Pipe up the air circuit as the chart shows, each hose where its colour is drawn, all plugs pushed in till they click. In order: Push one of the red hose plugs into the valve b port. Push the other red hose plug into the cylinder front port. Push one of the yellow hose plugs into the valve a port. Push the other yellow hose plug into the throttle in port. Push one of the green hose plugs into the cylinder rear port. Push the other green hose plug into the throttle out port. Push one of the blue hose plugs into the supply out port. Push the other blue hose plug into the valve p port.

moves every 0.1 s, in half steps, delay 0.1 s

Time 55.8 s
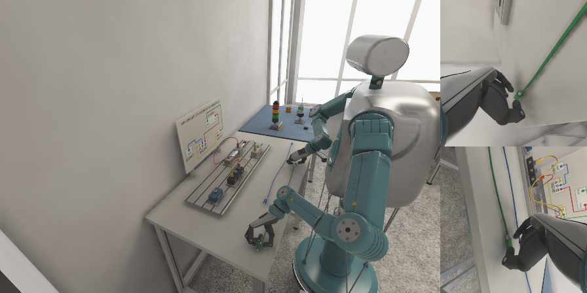C530 R596684500501590544400500502013t517527606i518567608m506543574e645626547 L522684369488577437598500482013t517473606i518433607m507457574e577620331

R500512500 L500512500
hold
Li500500501
Rt500503500i500497500 Lt501498501i500502501
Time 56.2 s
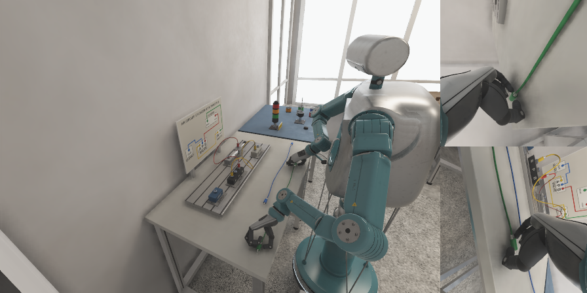C530 R596686500501590544400500502013t517527606i517567608m506543574e645627547 L522686369488577437598500482013t517473606i517433607m507457574e577621332

Rt500505500i500495500 Lt501495501i500504501
hold
Ri500495500 Li501505500
Ri500496501 Lt501498500i501505500
Rt500502500i500496501 Li501505500
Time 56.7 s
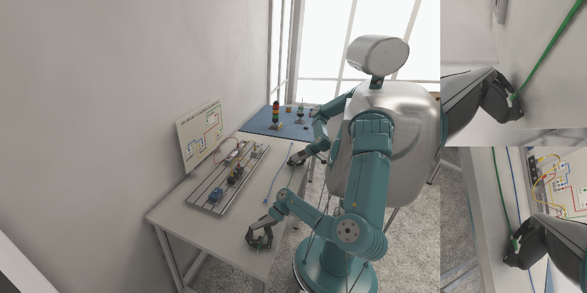C530 R596686500501590544400500502006t517531606i518562607m506543574e645627547 L521686369488577437598500482007t517469607i518436608m507457574e577621332

Rt500499500i500500501 Lt501498500i501505501
Rt500500499i500499499m500500499
Rt501502498i501497498m500500497 L504506499t501501499i500501499
Rt501504498i501495498 Lt500499498i500502498m500500499
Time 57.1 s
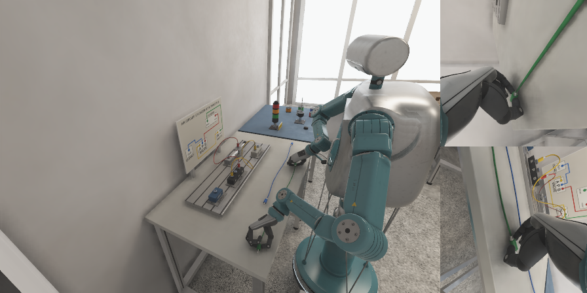C530 R596686500501590544400500502006t517531607i518560608m506543574e645627547 L521686369488577437598500482004t517467607i519440608m507457574e577621332

Ri501496498m500500497 Lt500496497i500504497m500500497
Rt501505499i501495499m500500497
Rt500504499i500496500m500500497 Li501505499m500500497
Rt500503499i500497500m500500497 Lt501497500m500500497
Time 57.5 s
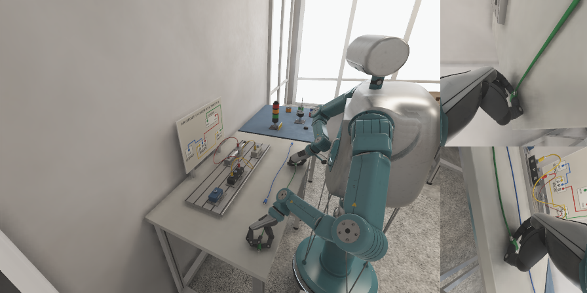C530 R596687500501590544400500502003t518533606i519558606m507543570e645627547 L522686369488577437598500482003t517466605i518441607m507457571e577621332

Rt500504498i500497499m500500497 Lm500500497
Ri501496498m500500497 Lt500496499i501506498m500500497
Rt501504498m500500497 Lm500500497
Rm500500497
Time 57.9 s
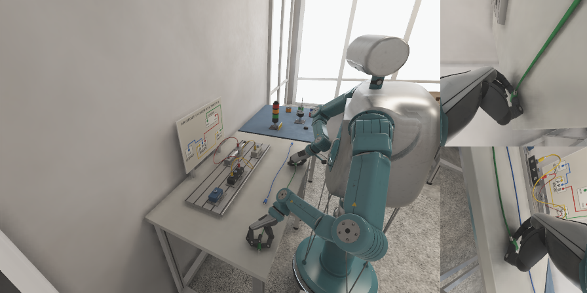C530 R596687500501590544400500502002t517533606i518558607m507543567e645627547 L522686369488577437598500482002t518466605i518441607m507457568e577621332

Rt501507496i501493497m500501498 L502504498t500493498i501508497m500500497
R500496502t502512494i502489495e494494503 L502498500t501488495i502513494m500499498
R498488502498500500500t502514492i503487493 L502488502502500500500t501486493i503515492m500499498
R496476503496500503500t501513494i502488495m500501499 L501472504504498499500
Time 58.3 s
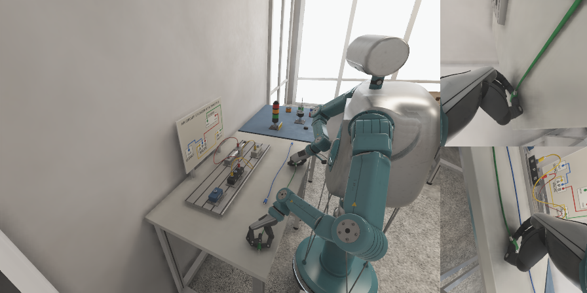C530 R597686500501590544400500502002t518534606i519558607m507544564e645627547 L522686369488577437598500482002t518466606i518441608m507456565e577621332

R495468505494502503500t501509496i502492497 L498458509506498501500t501490495i503512493m500499498
R493460507491504506500t500507497i501494498 L495448517511498502500t500494497i501508495
R486452513485508509500 L491442528516496501500
R479448518478510510500 L488432545525494501500
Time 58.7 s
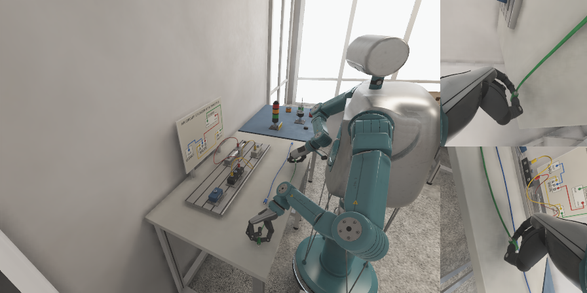C530 R595680501499592539400498503002t518534607i519557607m507545563e646624550 L521678372488580441598502483002t517466606i521442608m507455563e575617330

R470446524472512513500t501507496e527458536 L485426562531492502500e480498512
R465448529470514516500 L483428572533492502500e478516525
R461450532470514516500 L482432579533492502500e477532539
R464454533470514514500 L481440583533492502500e474542554
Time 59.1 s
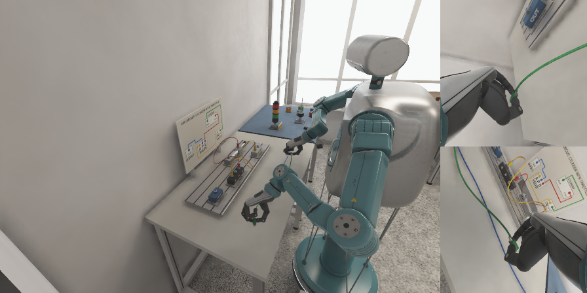C530 R589669505493597522401490513003t517534607i518557608m507545563e652616556 L518663385490590458599506489003t517466606i518442608m507455562e572617332

R468456533470514516500 L480446587531492502500
R468460535470514516500 L479454592531492502500
R468466535470512516500 L478460596531492502500
R466472535470512516500 L478468598531492502500t501493497i502509494
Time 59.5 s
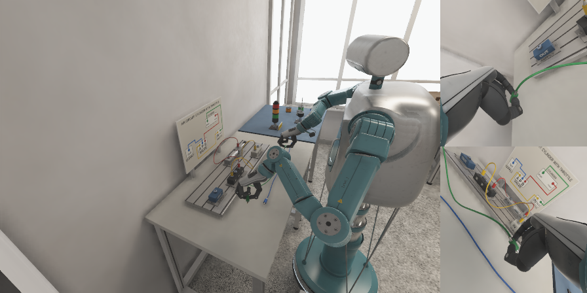C530 R582659511484599501405484526003t517534607i518557608m507545563e660609561 L514651404490598480600509496003t517466606i518442608m507455562e565627345

R464478533472512515500 L478474600531492504500t501491496i502511493
R462486536472512513500 L478482600531492504500t501489495i502512492
R460492536472514513500 L478488600531494502500t501488494i503513491
R460496536472514515500 L479494602531494502500t501486493i503515490
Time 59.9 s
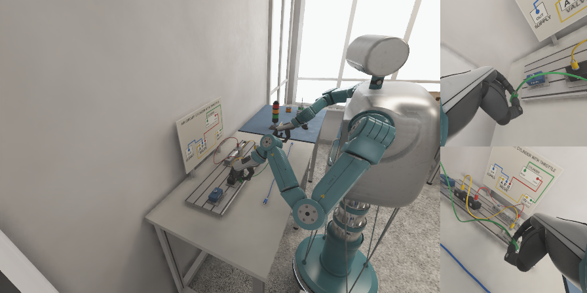C530 R573654518473595483410481538003t517534607i518557608m507545563e666606563 L509646426489599502599511505003t517466606i518442608m507455562e560634364

R460500536472512515500 L477498602531492504500t502485493e495514572
R460502538472512515500 L479500602531492504500
R460502538472514515500e500506498 L479502602531494504500
R460502536472514515500 L477502602533494504500i502516489
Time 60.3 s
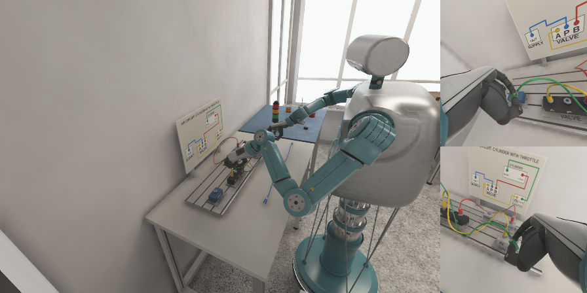C530 R564654525461586467416481551003t517534607i518557608m507545563e668607563 L504645449486596524599511513002t517465606i520442608m507455562e559637381

R460502534472512515500 L477504602533492504500
R460506534470514516500 L479504602533492504500
R460508534468514516500 L480506599533492504500e509498559
R462508534468514516500t501508495i501493496 L480510598535492503500e494486542
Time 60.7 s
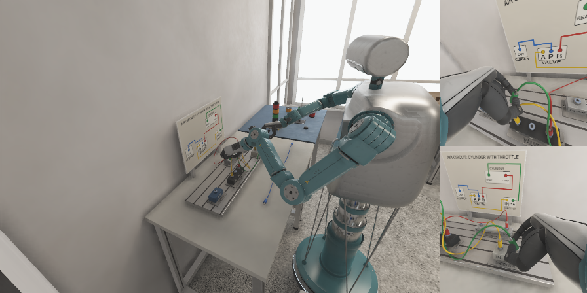C530 R555654532448572454423485562003t517534607i518557608m507545563e667610561 L499645472483588545598509520003t518466607i518442608m507455562e560639396

R463510531470514516500t501509495i501492496 L479514594535490503500e481476530
R465514531470516516500t501507496i501494497 L480518587535490503500e483478530
R467516529470516516500 L481522583535492503500e502488540
R468518526472514513500 L482526579533492502500e516494552
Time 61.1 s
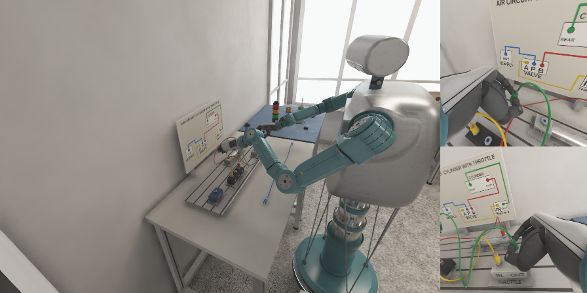C530 R546655539436554446432492573002t517534606i518557608m507545563e664618557 L495647493477574564596505528003t518466607i518442608m507455562e558635405

R472518524478510512500t501509495i501492496 L485526570527494503500
R479516516485508509500t501507496i501494497 L489522551517496503500
R488512510493504503500 L492516532511498502500
R495506505496502501500 L496510513
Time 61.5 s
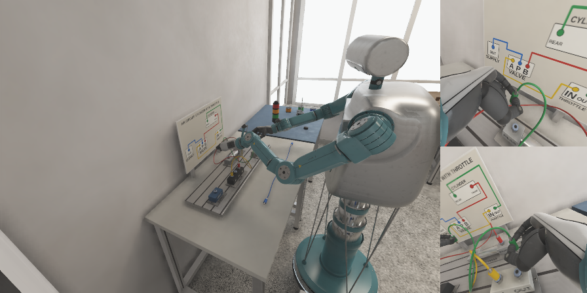C530 R540659544428539443438499578002t517534606i518557608m507545563e660626552 L491651509473560575594501533003t518466607i518442608m507455562e561633416

Lt501490495i503512492
Lt500494498i502508495
hold
hold
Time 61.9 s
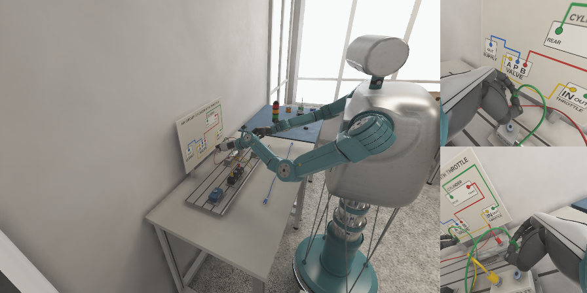C530 R539659544427537443439501579003t517534606i518557608m507545563e660626552 L491652510473558576594500533002t518466606i522442608m507455562e562632418

hold
L498500500
hold
L498500500
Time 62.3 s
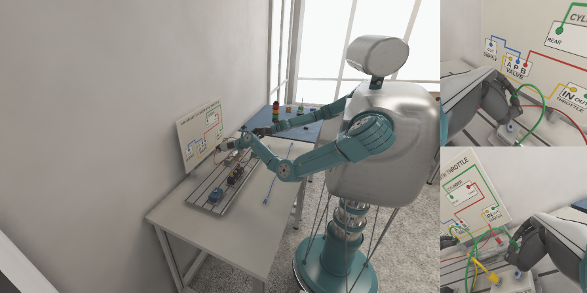C530 R539659544427537443439500579003t517534606i518557608m507545563e660626552 L491652510473559576594501533003t517466607i519442608m507455562e562632418

hold
hold
R504502489503502504500 L506508501504500499500
R511502482505506507500 L515520503508498500500
R519506472506510511500t501508496i501493497 L525532505513498504500
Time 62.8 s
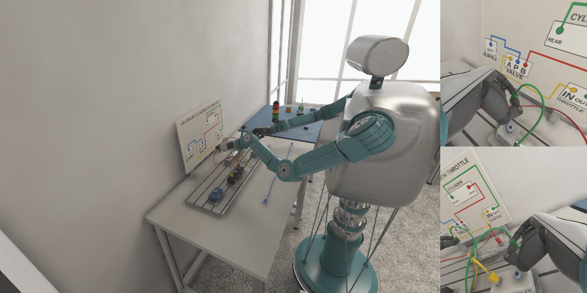C530 R540659544426537444439499579003t517534606i518557608m507545563e660628551 L491653510473558577594500533003t517466607i519442608m507455562e562633418

R523506469509514515500t501507496i501494497 L530538507515498505500
R522512475508512511500t501509495i501492496 L525538505513500504500
R515514485505508507500t502510494i502491495 L517530505511500502500
R507514493t502509495i502492496 L509524502
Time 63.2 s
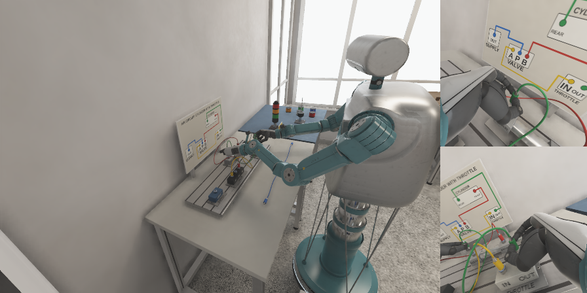C530 R544661538419534452446490584002t517534606i518557608m507545563e667641538 L496660512471549582594499534003t517466607i519442608m507455562e568638417

R501516496500502502500t501507496i501494497 L502518502
R500514498 L500514500
R500512500 L500512500
R500510500 L500510500
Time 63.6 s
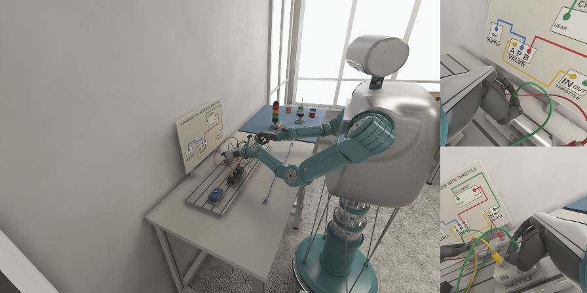C530 R544664537418533454448488584002t517534606i519557607m507545563e668644533 L497664512470547583594499534003t517466607i519442608m507455562e570639418

R500510500 L500508500
Rt501508496
Rt501509496i502492496 L500506500t501492496i501509494
Rt501511495i502490495 Lt501490495i502511493
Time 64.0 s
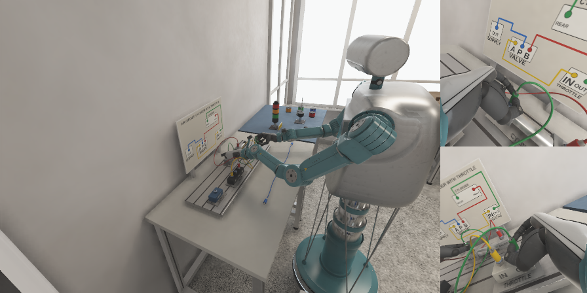C530 R545665537418533454448488584002t518534606i518557607m507545563e668645532 L497665512470547583594499534003t518466607i519442608m507455562e570639418

Rt501512494i502489494 Lt501489494i502512492
Rt501514492i502488493 Lt501487494i503513491
Rt501515491i502487492 Lt501486493i501514490
Lt501485493i502515490
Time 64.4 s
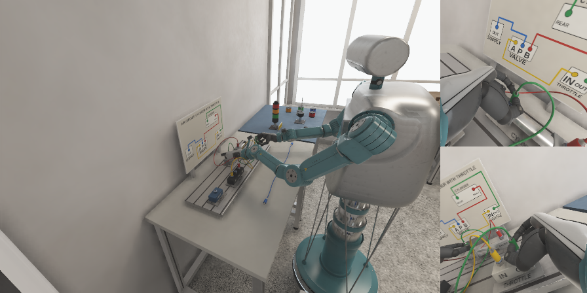C530 R545665537418533454448488584002t518534606i519557607m507545563e668645532 L497665512470547583594499534003t518466607i520442608m507455562e570639418

Lt501485492
hold
hold
hold
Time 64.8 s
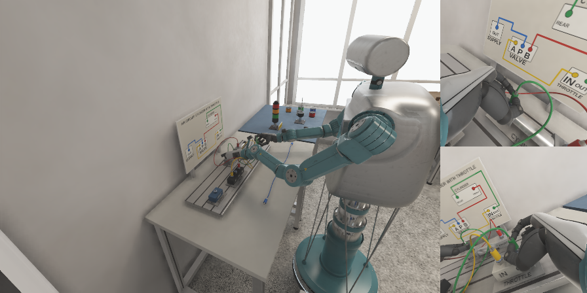C530 R545665537418533454448488584002t519534606i522556607m507545563e668645532 L497665512470547583594499534003t518466607i518442608m507455562e570639418

R498506502505500503500 L502508500498500502500
R498512502507500507500 L502514502497500505500
R499518504509500506500 L502520502497500505500e496498501
R499522504511500506500 L502524502497500507500e493496497
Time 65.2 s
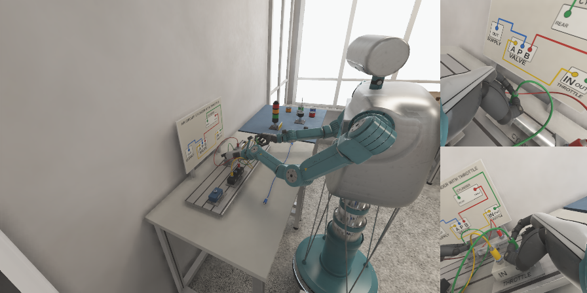C530 R545666537417532454448485584002t519534606i523556607m507545563e668646530 L497666512469547583594501534003t519466607i518442608m507455562e570639418

R499526504511502506500 L502528500497500507500e496498499
R498530502511502504500 L502530500497500505500e500498500
L502528500
R500526502
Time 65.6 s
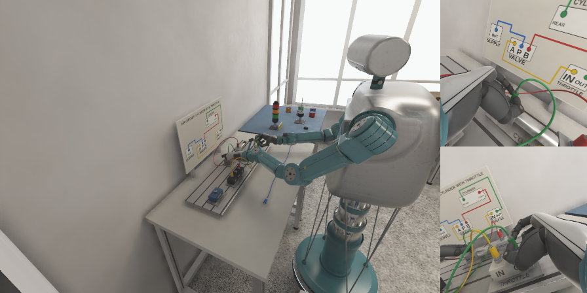C530 R545667537415531457450475583002t522534605i523557607m507545563e667649524 L497668512467546582594507534002t520466606i518442607m507455562e569638418

hold
Lt497486493
R498518502
R498518502504500501500
R500520502507500503500
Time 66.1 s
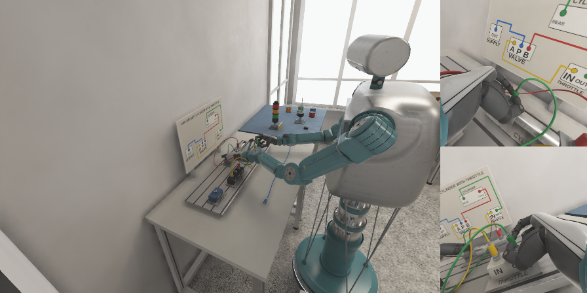C530 R545668537415531458450474582001t522535605i523557607m507545563e667649523 L497668512467546582594507534002t521465606i518442607m507455562e569638418

R500522502509500502500
R500524502508500500500
R500524502
hold
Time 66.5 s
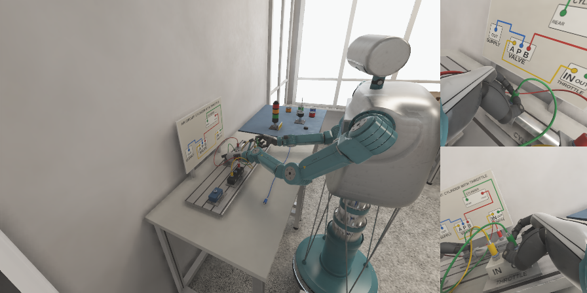C530 R545668537414530459450468581001t522535605i523557607m507545563e666651521 L497668512467546582594507534002t521465606i518442607m507455562e569637418

hold
R500518502
R498512502
R498506502
R498502502500500500500
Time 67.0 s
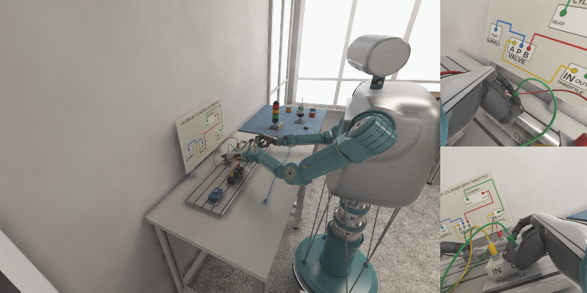C530 R545668537414531459450468581002t522535605i523557607m507545563e666650521 L497668512467546582594507534002t521465606i518442607m507455562e569638418

R498502502
Lt496486493i504516489
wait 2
L502512498
L502506498
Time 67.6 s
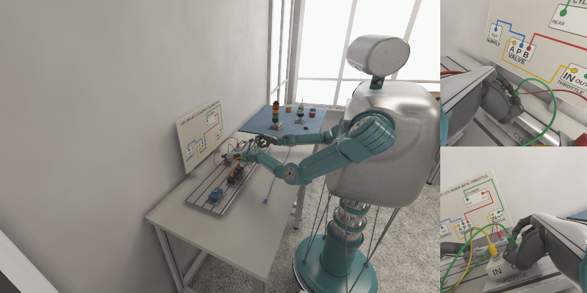C530 R545668537414531459450468581002t521534606i523557607m507545563e666650521 L497668512467546582594507534002t520466607i518442607m507455562e569638418

L502498498
L502494498
L502494498
hold
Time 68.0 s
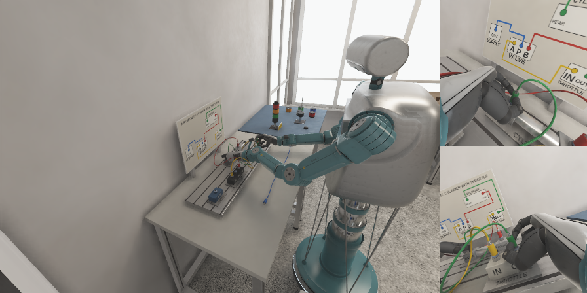C530 R545668537414531459450469581002t521534606i523557607m507545563e667650521 L497667512467547582594507534002t519466607i518442608m507455562e569638418

hold
L500500498
L500502498t499489494i503513492
Lt499496498i501505497
Lt500501500i500499500
Lt500502500
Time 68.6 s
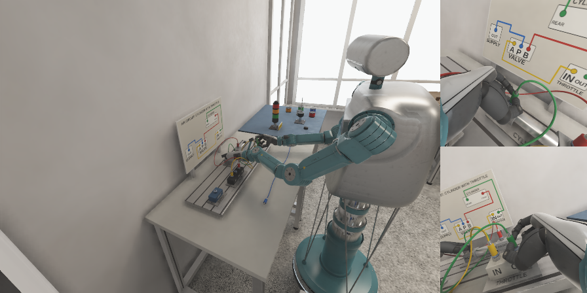C530 R545668537414531459450469581002t521534606i523557607m507545563e667650521 L497667512467547582594507534003t518466607i518442608m507455562e569638418

Lt500503501i500498500
Lt500503500i500497500
Lt500505500i499494500m500501502
Lt500505500i499494499m500501506
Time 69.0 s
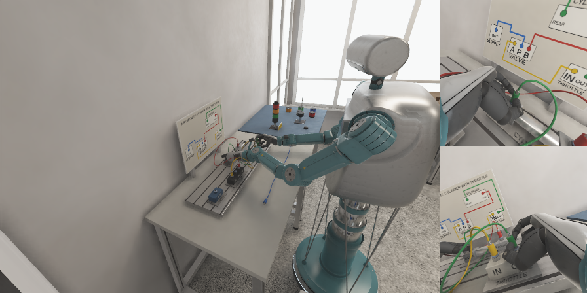C530 R545668537414531459450469581002t521534606i523557607m507545563e667650521 L497667512467547582594507534007t518469608i518440608m507455562e569638417

Lm500500507
Lt500501499i500498500m500500506
L500500500m499500506
Rt499515492i499487493 L501496496
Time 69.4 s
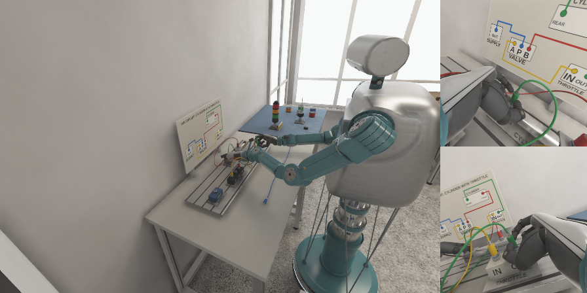C530 R545668537414531459450469581002t521534606i523557607m507545563e667650521 L497667512467547582594507534014t518473607i517434607m507455569e569638417

L504492489m500501504
L508480480m500500502
L515468473498500500500m500500501
L524452467494502501500
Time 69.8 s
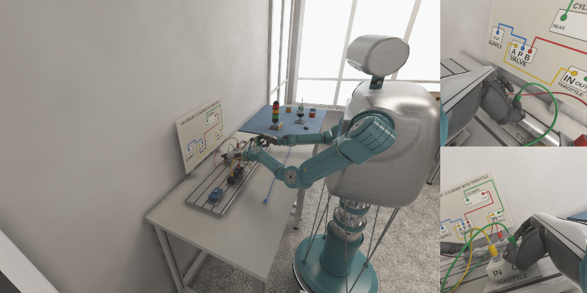C530 R545667537414531459450468581002t521535606i519557607m507545563e666650521 L498665510467547582594507534013t518473607i518434608m506457574e569640414

L534440465492504500500e490512449
L545440461488504500500e490508449
L559448456484506501500e497510450
L570462450482506501500e504512448
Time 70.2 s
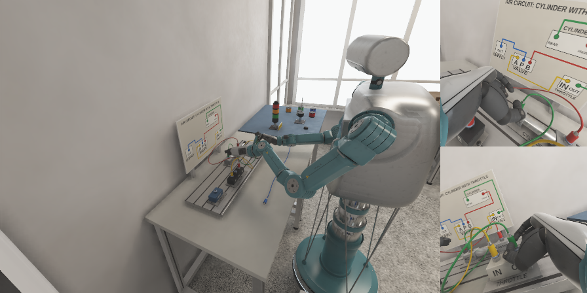C530 R545667537414531459450468580001t521535606i519557607m507545563e666650521 L506653501468552579594509532013t518473607i518434608m506456574e568643403

L575478445482506501500e510516447
L579490442482506501500e515516448
L581498442482508501500e517514450
L581500442482508501500e519512452
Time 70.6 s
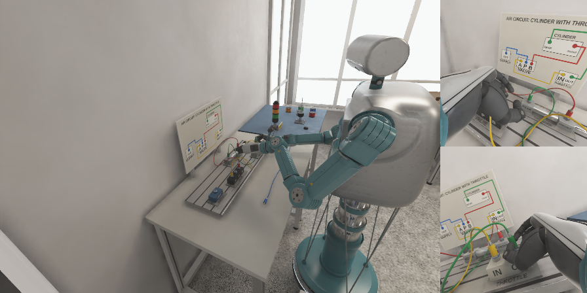C530 R545667537414531459450468580001t521535606i519557607m507545563e666650521 L522648490471562573596514526013t518473607i518434608m506456574e570646392

L579502442480506500500e518510458
L573504445478506500500e518508464
L566504451478508500500e515506471
L548504464482506501500e509504482
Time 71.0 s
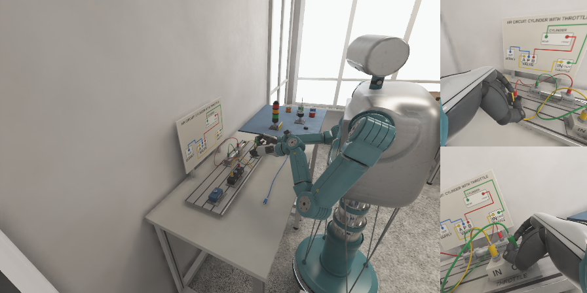C530 R545667537414531459450468580001t521535606i519557607m507545563e666650521 L539648477474571565597518519013t518473607i518434608m506456574e574648383

L529504480488504500500e504502491
Rt498515491 L513504491e502500498
L504502497
L500502500498500500500
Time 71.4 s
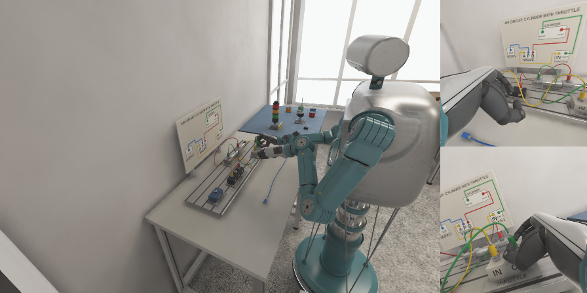C530 R545667537414531459450468580001t521535606i519557607m507545563e666650521 L546649471476577559597520514013t518473607i518434608m506456574e575649380

hold
R500506502
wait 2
L499500504
hold
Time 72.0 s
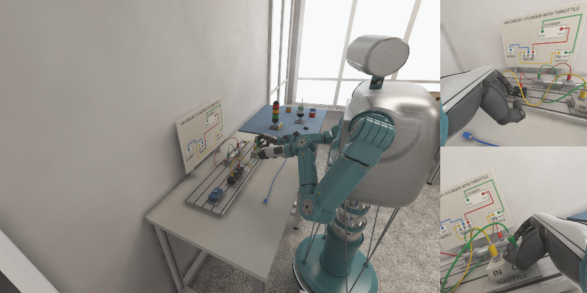C530 R545667537414531459450468581001t521535606i519557607m507545563e666651521 L546649471476577559597520514013t518473607i518434608m506456574e575649380

hold
hold
R500502502
R500498502
R500490500
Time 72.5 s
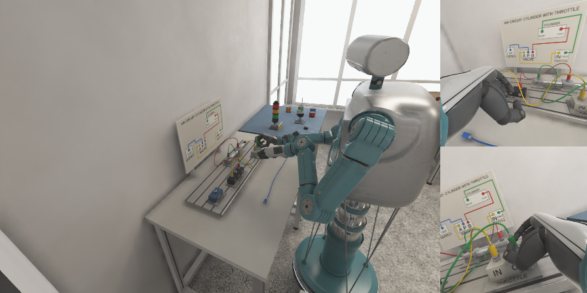C530 R545667537414531459450468581002t521535606i519557607m507545563e667650521 L546649471476577559597520514013t518473607i518434608m506456574e575649381

R498482500
R495472505495498497500
R490468512491496494500
R487478519485494485500
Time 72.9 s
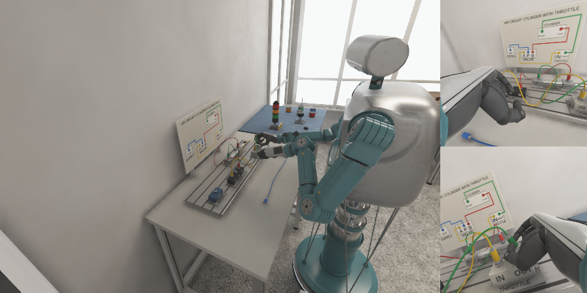C530 R544663538415531458449471581001t518535606i518557607m507545563e667649524 L546649471476577559597520514013t518473607i518434608m506456574e575649381

R482484522480490481500
R481484526480490479500t500513493
R485488527480492479500t500512494i502489494
R490490520484494483500t501513493i503487493
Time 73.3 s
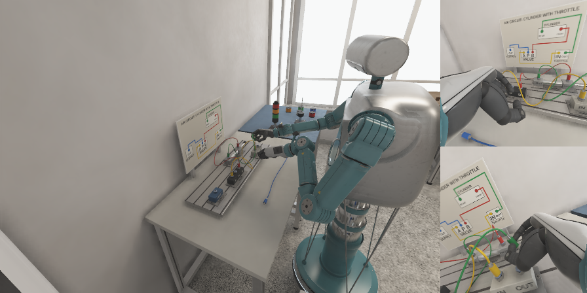C530 R540660542422536448441490580001t517535605i518557608m507545563e664637542 L546649471476577559597520514013t518473607i518434608m506456574e575649381

R492494514490496488500t502514492i503486492
R497498507t502513493i503487492
Rt502511494i503488493
R500500500t501507497i501492496m500500499
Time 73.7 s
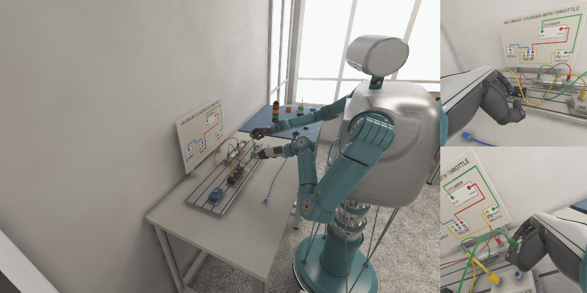C530 R539659544426537444439499579001t516535605i518557608m507545563e660627551 L546649471476577559597520514013t518473607i518434608m506456574e575649381

Rt501506497i501493497
R500500498
R504502489495502507500
R511506482490504514500
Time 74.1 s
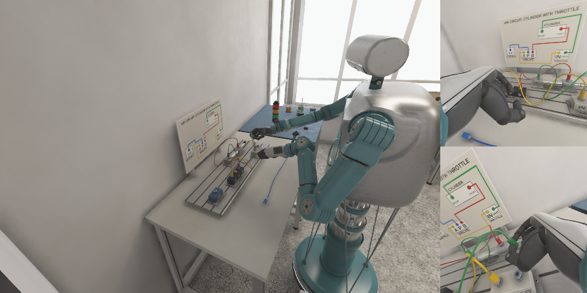C530 R539659544426537444439499579002t516535606i518558608m507545562e660627551 L546649471476577559597520514013t518473607i518434608m506456574e575649381

R517510472488508521500t502507496i502492495m500500501
R520514468484512525500t502506497i502493496
R519516474486512523500t502508496i502492495
R515518483489508516500t502509495i502490494
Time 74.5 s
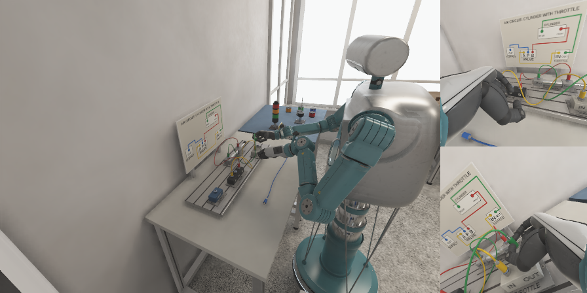C530 R543661538418520446445499583002t517535606i519557608m507545563e665640539 L546649471476577559597520514013t518473607i518434608m506456574e575649381

R506516491i501491495
R501516496498502502500t501506497i500494497
R500514500
R500514500
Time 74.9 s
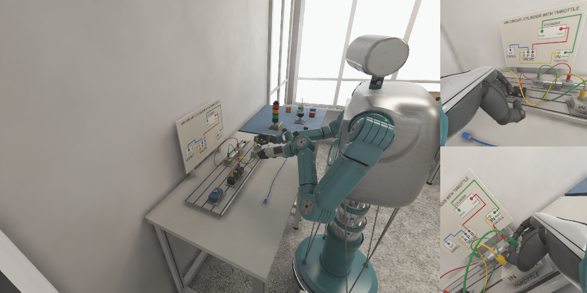C530 R544664537416514448447499585002t517535605i519558608m507545563e667646530 L546649471476577559597520514013t518473607i518434608m506456574e575649381

R500510500t502506497i501493496
R500508500
R500508500t501508496i501492495
Rt501509496i502490495
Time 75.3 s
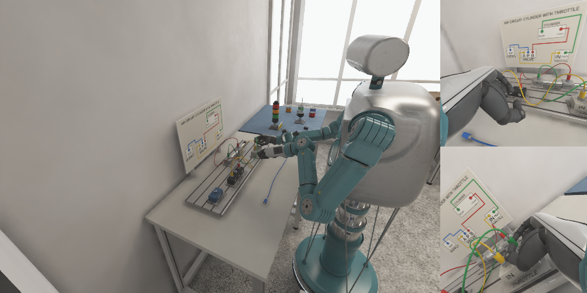C530 R544665537416513448447498585002t518535605i519558608m507545563e666647529 L546649471476577559597520514013t518473607i518434608m506456574e575649381

Rt501511495i502489494
Rt501512494i502488493
Rt501514493i502487492
Rt502515492i503486491
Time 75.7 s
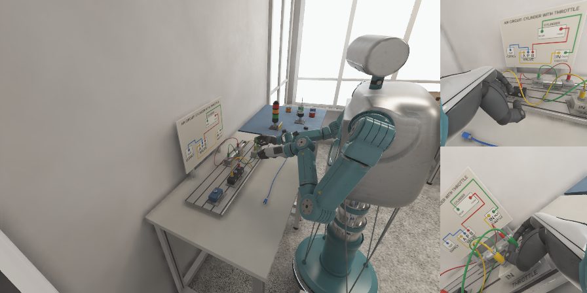C530 R544665537416513448447498585001t518535605i518557607m507545563e666647529 L546649471476577559597520514013t518473607i518434608m506456574e575649381

R500498500
R498492500
R498484500t501513494i502488493
R496480503t501509496i501491495m500500499
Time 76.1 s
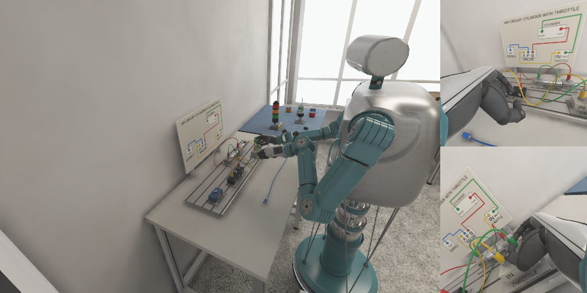C530 R544664537416514448447499585001t518535605i519557607m507545563e667647529 L546649471476577559597520514013t518473607i518434608m506456574e575649381

R495480505502498498500t501506498i501494497
R492480512506494491500t501506497
R487484519509492484500
R484486525512490479500t501507496i501493496m500500501
